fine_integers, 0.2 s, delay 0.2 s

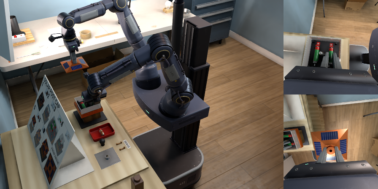R 477 -229 222, 0 0 -100, 0 -100 0, 26. L 472 18 103, 1 -50 -87, -100 -1 0, 13. Base. Camera 731 1054 978, -36 -69 -62, -88 47 -1
47676,-22895,22162,31414,3,9,2558,47249,1799,10262,19382,-19200,5190,1302,0,0,0

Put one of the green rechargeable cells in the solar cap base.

47667,-22913,22200,31406,3,10,1964,47278,1839,10135,19383,-19207,5196,2802,-3,0,0
